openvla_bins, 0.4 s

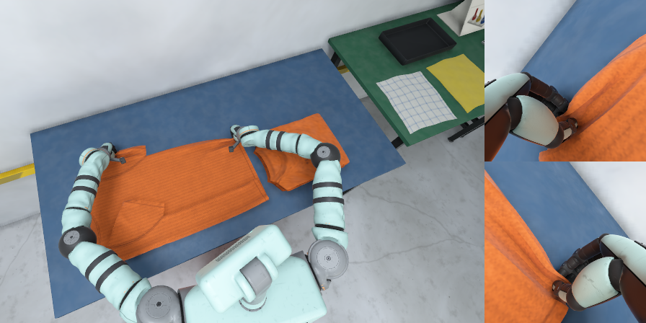R -32 -102 1150, -6 40 91, -40 -85 35, 1, tips 13 37 101, 16 49 103, 3 52 103. L -539 -22 1081, -6 40 92, 32 88 -36, 0, tips 13 -38 100, 17 -50 103, 4 -51 102. Base. Camera 1821, 6 -41 -91

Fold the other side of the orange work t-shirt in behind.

129 131 127 128 128 128 0 128 130 127 129 126 127 128 126 128 129 131 127 128 128 128 0 128 125 127 128 131 127 128 131 128 128 128 128
